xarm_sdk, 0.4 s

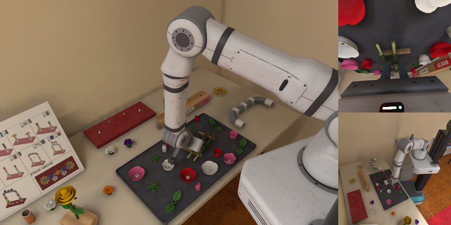R 480 169 758, 36 -53 -77, 83 56 0, 19. Base. Camera -202 500 1553, 73 -24 -63, -36 -93 -6
arm.set_servo_cartesian([480.1, 169.1, 758.4, 179.7, 40.0, 123.8])
arm.set_gripper_position(150)
base.move(0.0, 0.0, 0.0)

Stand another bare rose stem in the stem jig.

arm.set_servo_cartesian([480.7, 169.1, 744.8, 179.6, 39.9, 123.7])
base.move(-0.1, 0.0, 0.0)
